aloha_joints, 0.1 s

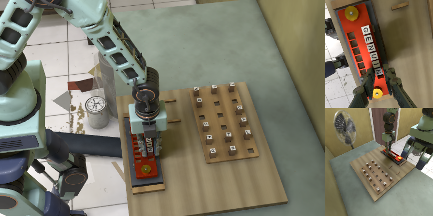R joints 27 28 11 128 -11 24 -97, 389 -113 82, 1 0 -100, 100 -1 1, 22. Torso joints 409. Base. Camera 324 -823 1162, 9 62 -78, 99 -15 0
[0.472, 0.488, 0.184, 2.235, -0.199, 0.420, -1.689, 0.16, 0.409, 0.000, 0.000, 0.000]

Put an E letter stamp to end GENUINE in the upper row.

[0.472, 0.488, 0.184, 2.235, -0.199, 0.420, -1.689, 0.21, 0.409, 0.000, 0.000, 0.000]
